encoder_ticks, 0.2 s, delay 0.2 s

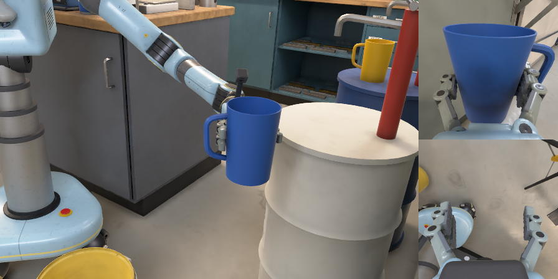R joints 28 29 97 31 -115 4, 486 -406 677, 0 0 -100, 0 -100 0, 104. L joints 22 48 62 -30 23 -104, 656 620 794, 100 -3 -1, -3 -100 1, 92. Torso joints 267. Camera 1313 406 1106, -89 18 -42, 18 98 3
2367,2381,3148,2396,736,2088,104,2297,2592,2753,1707,2306,860,92,267

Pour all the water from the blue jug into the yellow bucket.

2367,2382,3148,2397,737,2089,104,2226,2537,2777,1721,2404,823,82,267
